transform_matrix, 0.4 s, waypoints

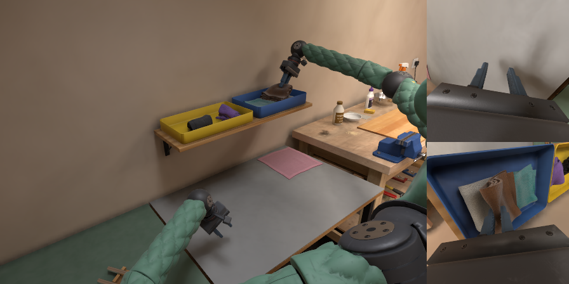R 953 -445 460, 0 56 -83, 0 83 56, 13. L 633 207 81, 2 -47 -88, -2 88 -47, 43. Camera -49 678 856, 75 -50 -43, -57 -82 -6
right matrix: -1.000 -0.004 0.000 0.953 -0.003 0.831 0.556 -0.445 -0.003 0.556 -0.831 0.460; gripper: 0.013
left matrix: -1.000 -0.021 0.016 0.633 -0.026 0.882 -0.470 0.207 -0.004 -0.470 -0.883 0.081; gripper: 0.043

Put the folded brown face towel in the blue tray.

right matrix: -1.000 -0.003 -0.001 0.953 -0.003 0.799 0.601 -0.464 -0.001 0.601 -0.799 0.437; gripper: 0.010
left matrix: -1.000 -0.021 0.015 0.633 -0.026 0.882 -0.471 0.207 -0.004 -0.471 -0.882 0.081
